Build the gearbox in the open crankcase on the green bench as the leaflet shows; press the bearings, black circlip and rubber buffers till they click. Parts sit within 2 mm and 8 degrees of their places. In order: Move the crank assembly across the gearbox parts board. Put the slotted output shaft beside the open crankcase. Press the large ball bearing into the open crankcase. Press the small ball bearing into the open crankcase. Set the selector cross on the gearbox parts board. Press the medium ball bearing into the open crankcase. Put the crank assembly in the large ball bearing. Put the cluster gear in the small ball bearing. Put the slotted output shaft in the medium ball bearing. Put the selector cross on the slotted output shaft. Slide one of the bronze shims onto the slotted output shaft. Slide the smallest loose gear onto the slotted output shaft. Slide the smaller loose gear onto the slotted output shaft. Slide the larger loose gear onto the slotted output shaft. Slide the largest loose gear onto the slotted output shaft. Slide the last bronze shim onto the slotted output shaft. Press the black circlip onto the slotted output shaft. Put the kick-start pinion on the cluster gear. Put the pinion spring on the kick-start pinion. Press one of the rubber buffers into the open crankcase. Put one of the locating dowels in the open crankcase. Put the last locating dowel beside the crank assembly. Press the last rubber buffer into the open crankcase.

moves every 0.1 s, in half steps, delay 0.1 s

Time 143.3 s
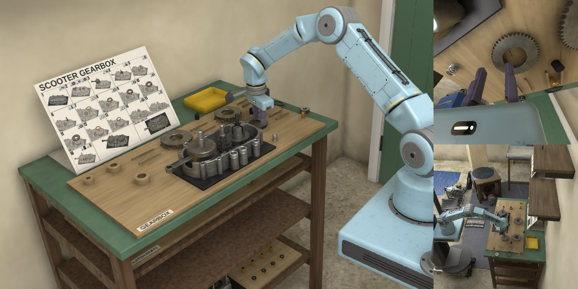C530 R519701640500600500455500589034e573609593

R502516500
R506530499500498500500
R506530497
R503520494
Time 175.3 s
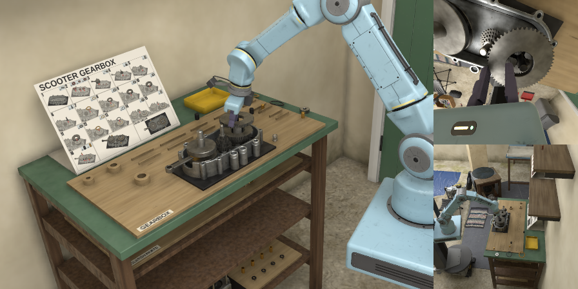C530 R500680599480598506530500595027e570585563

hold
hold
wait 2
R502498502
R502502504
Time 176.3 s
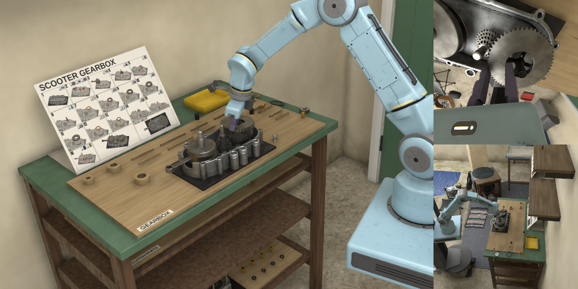C530 R500684600481598506530500595027e569586564

R502506500
R502506500
R502504500e494502495
Re495500492
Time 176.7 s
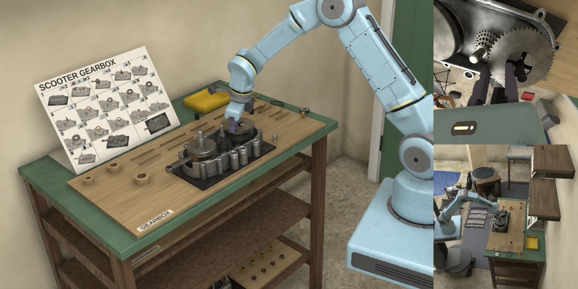C530 R500686600481598506531500595027e568587565

R502500500
hold
R500496500
hold
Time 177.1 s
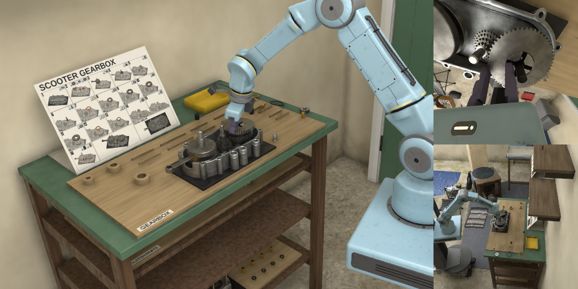C530 R500686600481598506531500595027e568587564

hold
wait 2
R500500500500500500515
R500500500500500500510
hold
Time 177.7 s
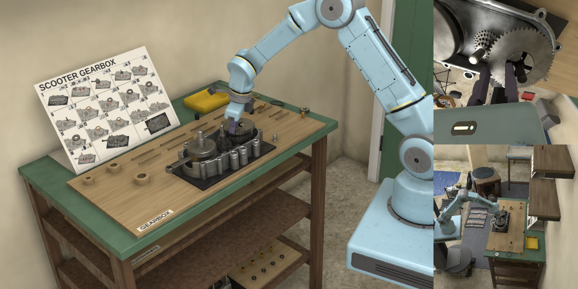C530 R500686600481598506531500595030e568588564

hold
R502490498
R502472498
R502448498
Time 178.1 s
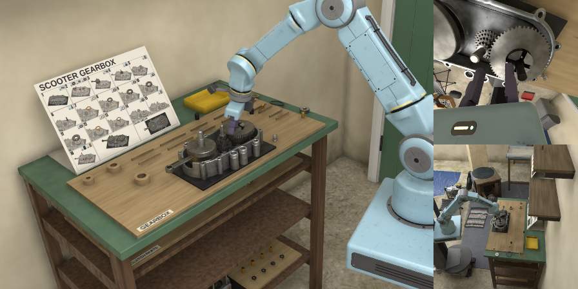C530 R500684600481598506531500595037e568587564

R502424500502502500500
R505416516504510502535
R512426545506520505500
R518446573506526505500
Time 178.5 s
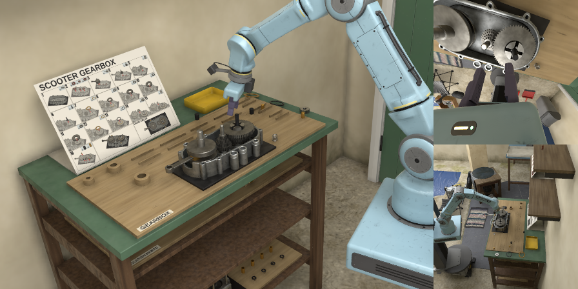C530 R501670601481598508534499594037e572582558

R522466588507528507500e512504519
R525484600509530507500e509512529
R527494604509530509500e503516532
R527498606509528511500e497518530
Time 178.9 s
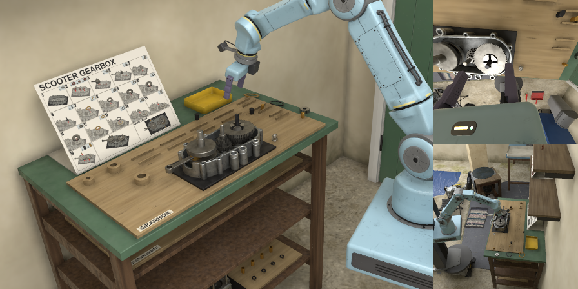C530 R505661619479596518553496585072e575582561

R529500608509528511500e488522529
R528500610509530511500e480526526
R528500610509530513500e476532528
R528500610509528513500e479536532
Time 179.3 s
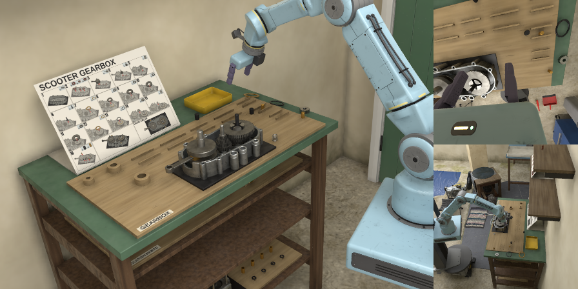C530 R512661646476592531573496568072e573587568

R530502610509528515500e483540540
R527512606507528515500e486546545
R527524608508528517500e484554550
R525542602508526517500e480562550
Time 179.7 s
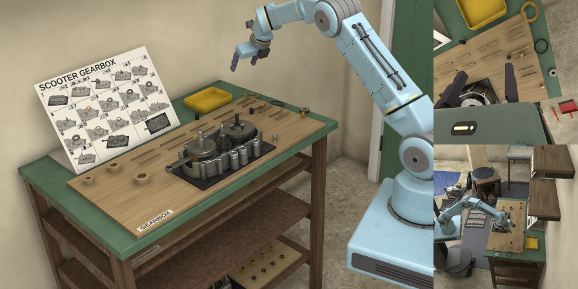C530 R519663670474587541586502551072e569596577

R524556592508524517500e480568548
R521570582507522515500e486572549
R518582573507520513500e490572545
R518588565507518513500e494574545
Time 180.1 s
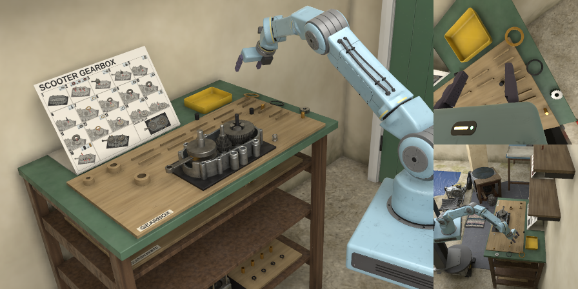C530 R524676690472582550593511534072e565611588

R513592559505516516500e494580543
R515588555505516514500
R512582549505514512500
R509562537503510510500
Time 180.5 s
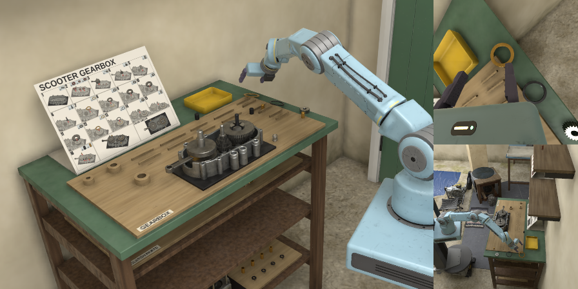C530 R527695702471577557596519523072e564629597

R506544526503506508500
R503524516
R503510506
R500502500500502500500
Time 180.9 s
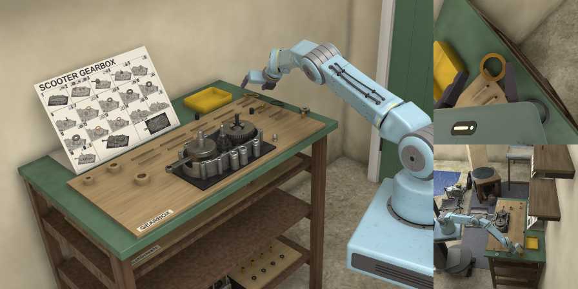C530 R529703708470575559595523519072e566639603

hold
hold
hold
R497520506497498494500
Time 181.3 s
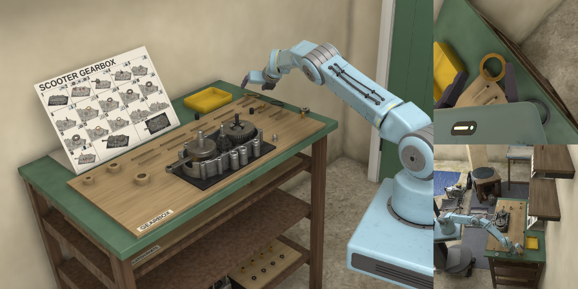C530 R528703707471575560596523519072e565639602

R493536511495496490500
R487538509497498492500
R486522505500500496500
R490512501
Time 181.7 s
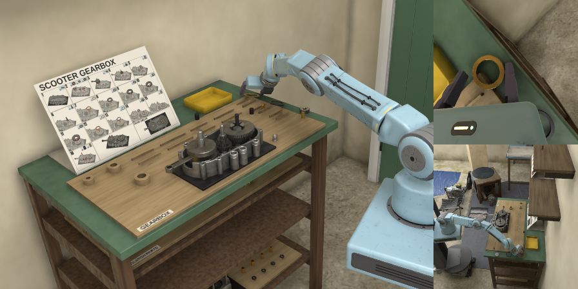C530 R527709709474577558596518520072e565649604

hold
hold
R498508500500498500480
hold
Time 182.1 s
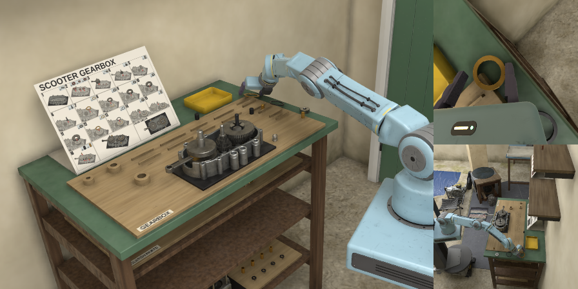C530 R526709709474577558596517520071e564651604

hold
hold
hold
hold
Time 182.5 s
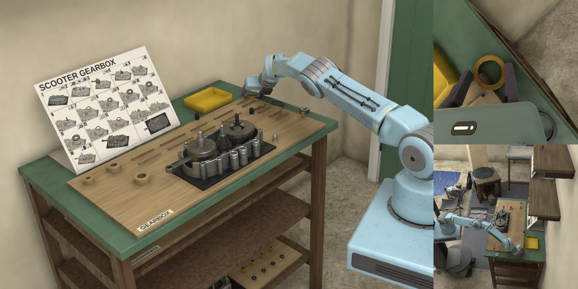C530 R526709709474577558596517520061e564651604

R498506498
R498492496
R497472490498498500500
R496452472502492500500
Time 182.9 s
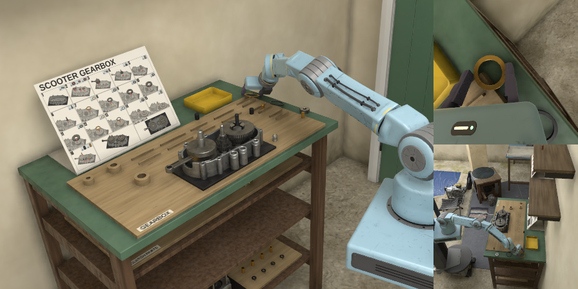C530 R526709709474577558596518520060e564650604

R494446452504486498500
R490446433506482497500
R491450424508480497500
R490458411510476497500
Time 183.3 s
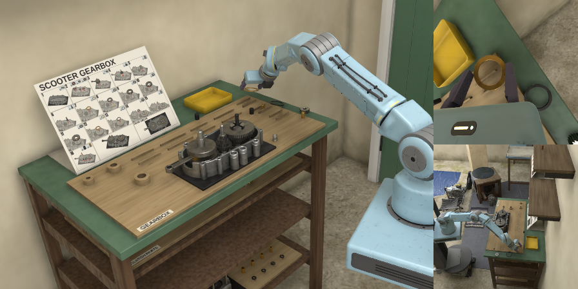C530 R525699700469576557594516530060e563630598

R490470403510474495500
R488488407510476495500
R488504411510478497500
R491516416510480497500
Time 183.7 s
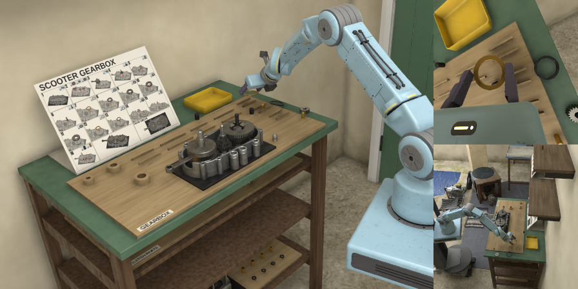C530 R522692677460572557586509550060e574608591

R493526422510480497500
R489534423510480497500
R492540434510482499500
R493546444510484499500
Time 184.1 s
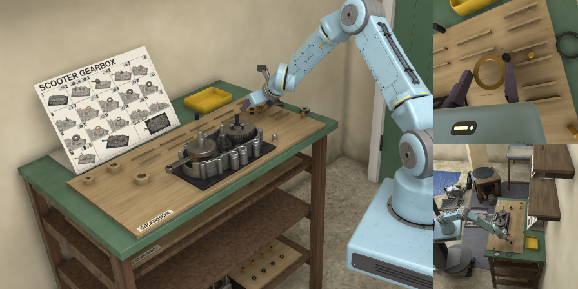C530 R520698659453569555578503563060e589605595

R497544464506490499500
R497534484
R500522496
R500508500
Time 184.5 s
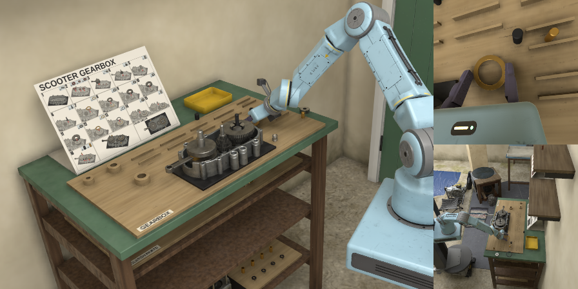C530 R519707652450567555574500568060e595611601

hold
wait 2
R500500500500500500515
R500500500500500500509
hold
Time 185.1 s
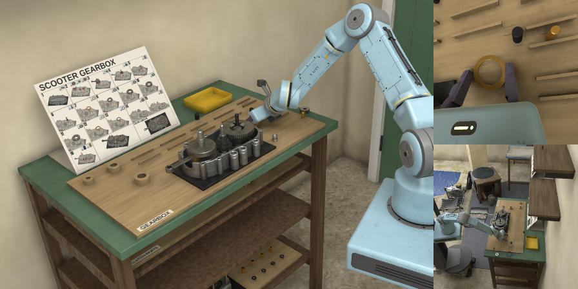C530 R519707652450567555574500568060e595612602

hold
hold
R502490502498498498500
R504480504495498492500
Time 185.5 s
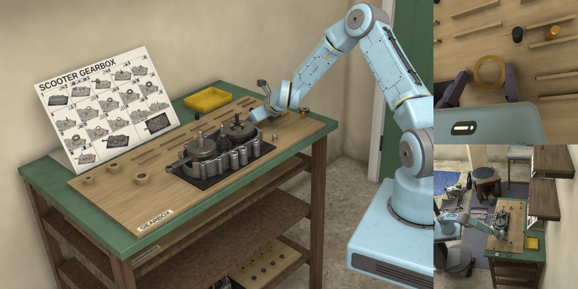C530 R519707652450567555574500568070e595612602

R502482502491496485500
R500492500484494477500
R498496500482494477500
R496494500484494481500
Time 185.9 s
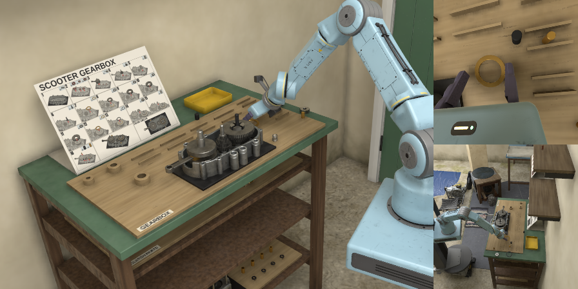C530 R520704653456576548571497570070e585605593

R498496502486494481500
R498498502484492477500e418508455
R498500500480492474500
R502502502476492472500
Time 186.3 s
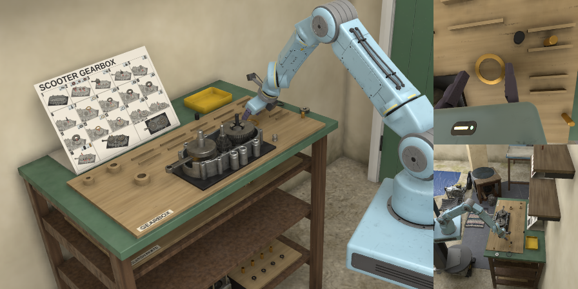C530 R519703653465587536567495574070e566603582

R500504500476490472500
R502504502476490472500
R500504502476490472500
R500502502478490476500
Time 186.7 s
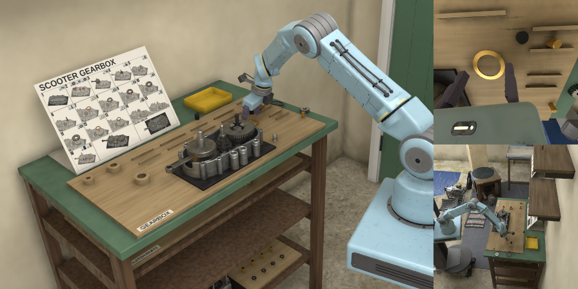C530 R519703653483597517560496580070e555611580

R500502500480492480500
R502502500485494485500
R500502500489496491500
hold
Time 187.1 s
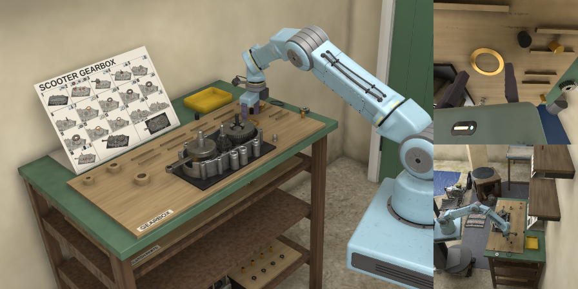C530 R519703654498600502554499584070e552620584

hold
hold
hold
R498514500
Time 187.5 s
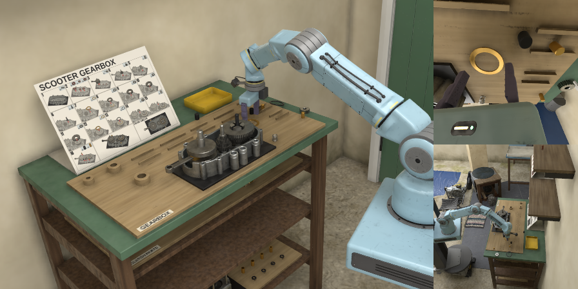C530 R519703654500600500554500584070e551622585

R496528500
R496528496
R495518492
R497508494500500498500
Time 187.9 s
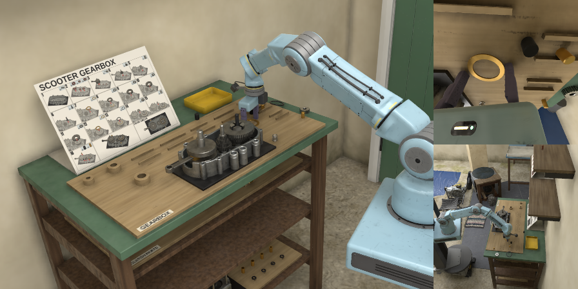C530 R519708653500600500554500584070e550624585

hold
R498506498498500500483
hold
hold
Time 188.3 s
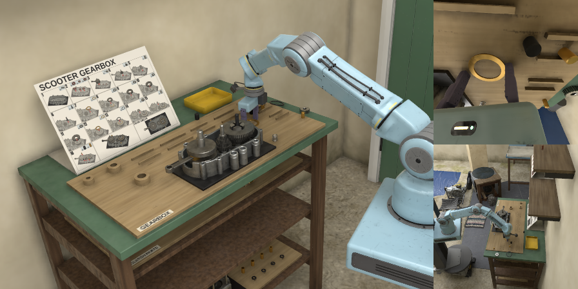C530 R518708653500600500554500584063e550625585

hold
hold
R498506498500500500491
R498496496
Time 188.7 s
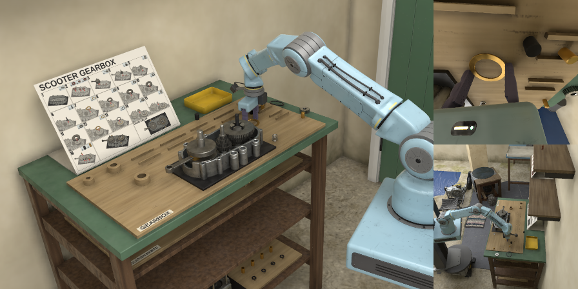C530 R518708653500600500554500584059e550625585

R497476494
R497444490
R496416480
R493402470e513438469
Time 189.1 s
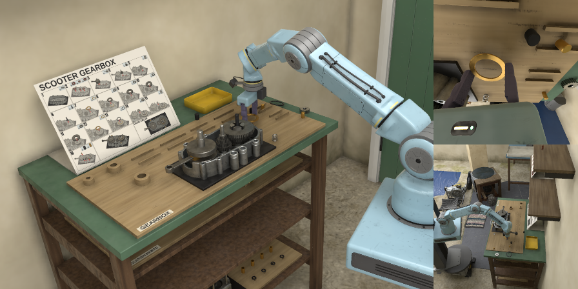C530 R518702652500600500554500584059e550621583

R491398465
R488402457
R483412445
R478430428
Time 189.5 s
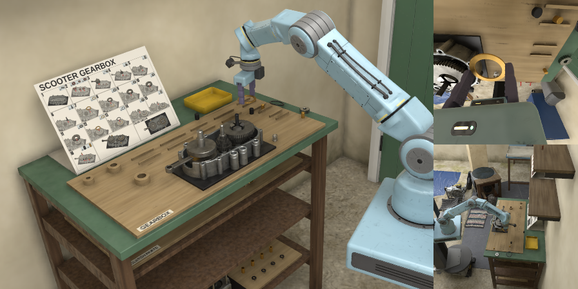C530 R515678642500600500554500584059e553607575

R476462412500500498500
R471488402
R471506402
R477516418
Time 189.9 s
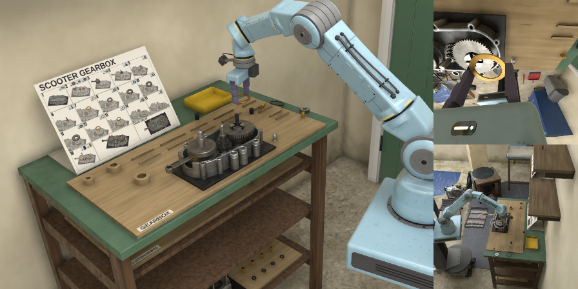C530 R510671623500600500554500584059e552596560

R483522439
R489530463
R495540484
R498544496
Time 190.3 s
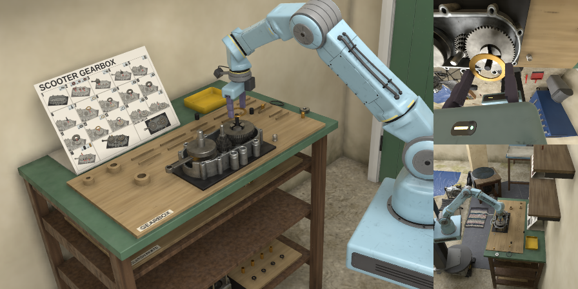C530 R507675612501600500554499584059e551593551

R500540500
R500526500
hold
hold
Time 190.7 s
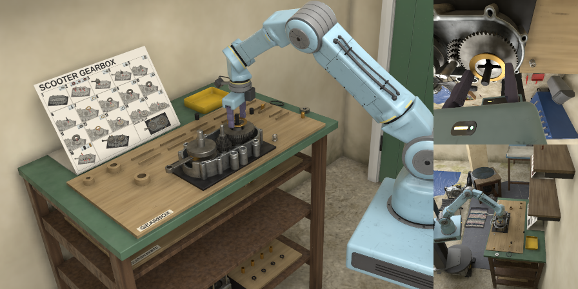C530 R506684611501600500554500584059e548595552

hold
R500502498
R500506498500500502500
R500508498500500504500
R502510500
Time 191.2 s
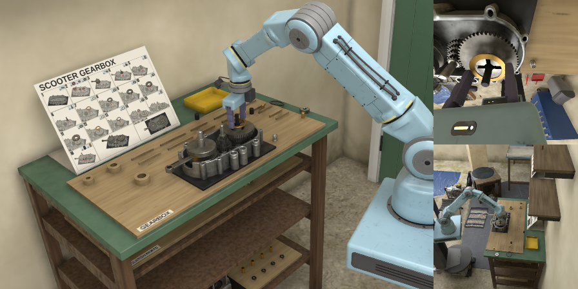C530 R506684611500600500554500584059e548595552

R502510500
R500510500
R500508500
R500510500
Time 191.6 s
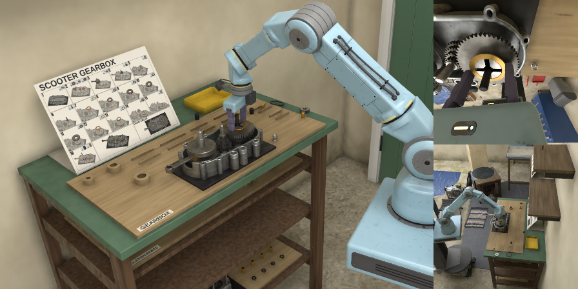C530 R506687611499600500554500584059e548596552

R500508500
hold
hold
R500500500
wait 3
R500500500500500500515
R500500500500500500509
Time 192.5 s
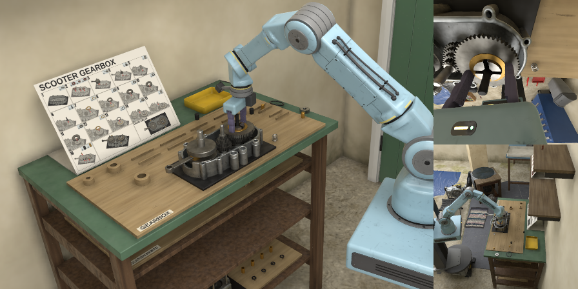C530 R506688611499600500554500584059e548596553

hold
hold
R500494500
R500476502
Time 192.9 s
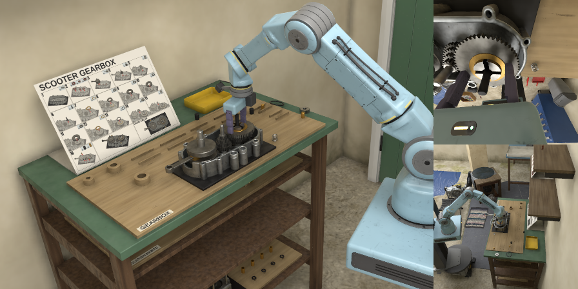C530 R506688611499600500554500584068e548596553

R502456502
R502442502
R505442508500502500500
R512456523500506502500
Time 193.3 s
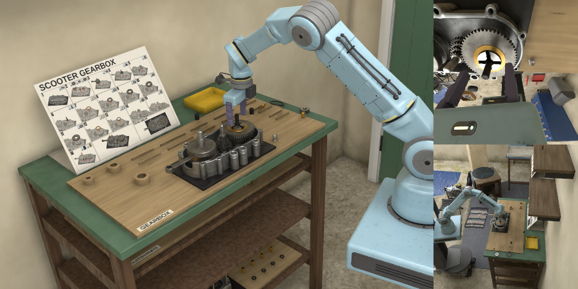C530 R507679611499600500554500584068e550593551

R526476544498512502500
R538484569498520504500
R547488584499524506500
R552490594499526506500
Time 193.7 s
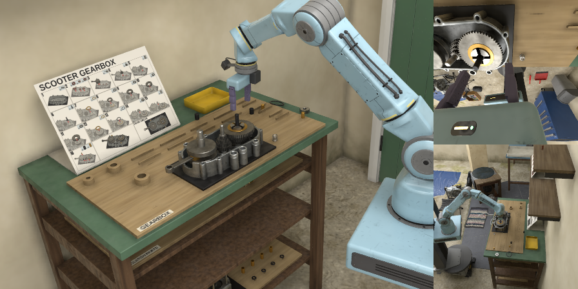C530 R512672621497600500561502579068e553592555

R554492596499526506500
R555494598497528506500
R554498596497528506500
R554504596497526506500
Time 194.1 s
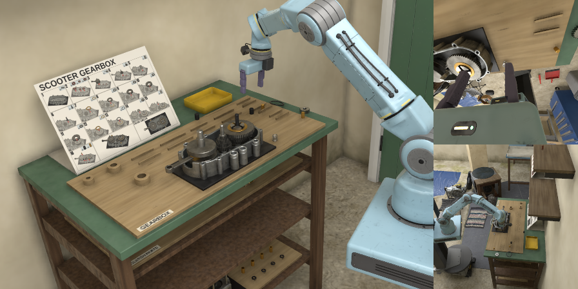C530 R524670641492600499576507565068e558598569

R552512594497526506500
R552526594497528506500
R550542588497526506500
R547556582497524506500
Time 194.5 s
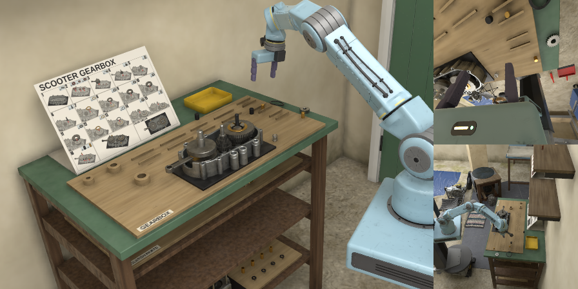C530 R535673662487599498587512547068e563609585

R540570573497522506500
R536582565497520506500
R529586556498518504500
R526580548498516504500
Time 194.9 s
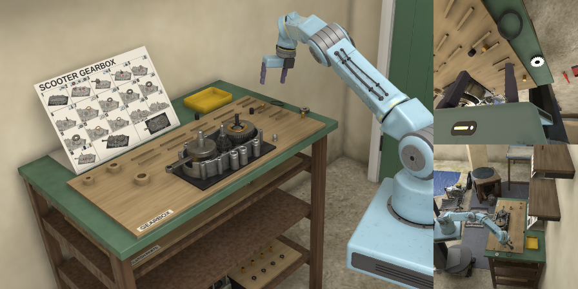C530 R545687678482598497593518531068e570627601

R519564536498512504500
R514546527498510502500
R507526515
R503512508
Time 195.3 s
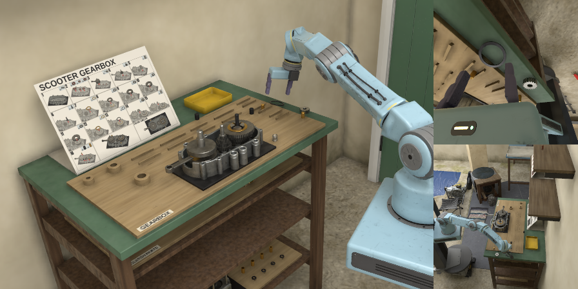C530 R549702687480598498596520521068e576643609

R500504502
hold
hold
R496516498500502500500
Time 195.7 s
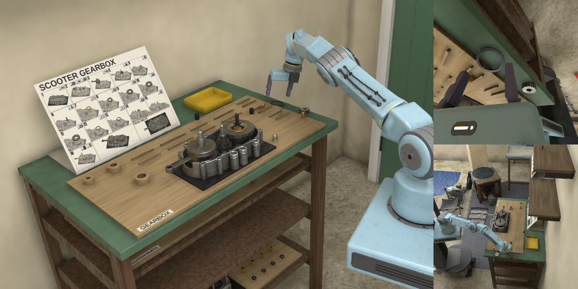C530 R550704688480598498596520521068e577645610

R494534497
R490534497500500498500
R488524497
R490512499
